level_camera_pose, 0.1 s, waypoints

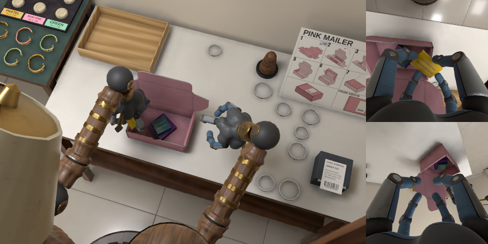R 93 1288 568, -44 77 46, -82 -55 13, 49, tips 0 -34 179, 35 0 179, 0 35 179, -35 0 178. L -206 1376 640, 0 100 2, -82 1 -57, 45, tips 0 32 178, 47 0 178, 0 -33 178, -46 0 178. Base. Camera 2301, -1 91 41, 100 1 0
R523822392456577546418445513049t500500500i500500500m500500500r500500500 L449844410500600502418501443045t500500500i500500500m500500500r500500500 B500500500

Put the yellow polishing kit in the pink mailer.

R523822392456577546417445513050 L467847409500600501414501450030t500489495i483500495m500517493r517500494
